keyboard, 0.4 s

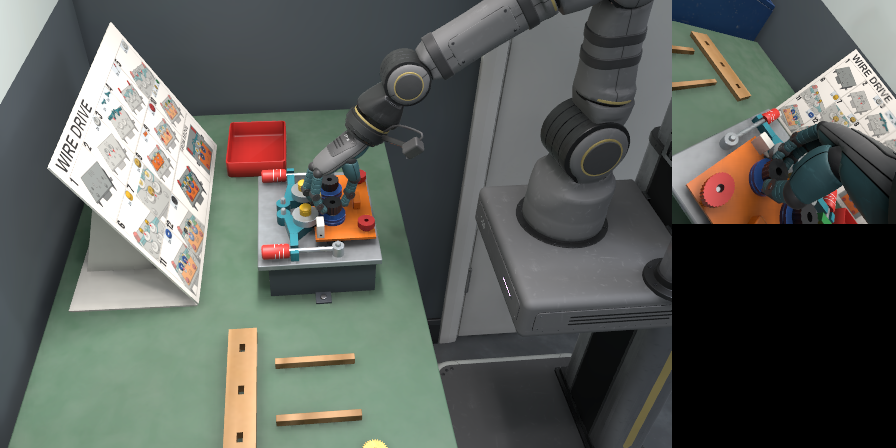R -4 642 791, 1 100 1, -97 1 -25, 21, tips 14 23 104, 21 57 105, 5 57 105. Base. Camera 1583, 0 66 76, 100 0 0

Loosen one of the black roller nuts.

> s1 q37 x15
